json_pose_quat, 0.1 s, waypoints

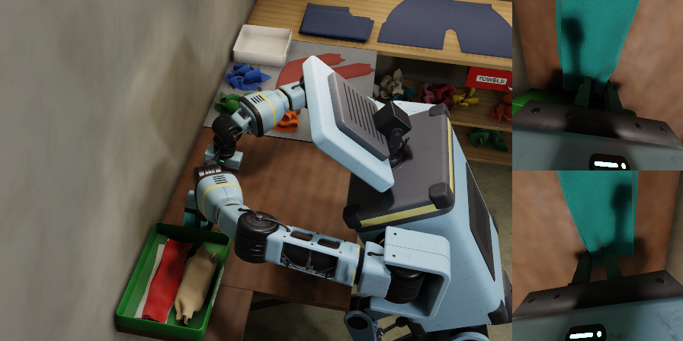R 605 -233 14, 10 5 -99, 100 0 10, 23. L 605 -32 14, 9 -3 -100, -100 0 -9, 24. Base. Camera 231 1203 1387, 13 -73 -67, -98 -20 3
{"right": {"position": [0.605, -0.233, 0.014], "rotation": [0.018, 0.704, 0.708, 0.050], "gripper": 0.023}, "left": {"position": [0.605, -0.032, 0.014], "rotation": [0.021, -0.705, 0.707, -0.045], "gripper": 0.024}, "base": [0.000, 0.000, 0.000]}

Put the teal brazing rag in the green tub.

{"right": {"position": [0.609, -0.233, 0.011], "rotation": [0.022, 0.704, 0.708, 0.055], "gripper": 0.020}, "left": {"position": [0.608, -0.033, 0.010], "rotation": [0.023, -0.708, 0.704, -0.051], "gripper": 0.019}}
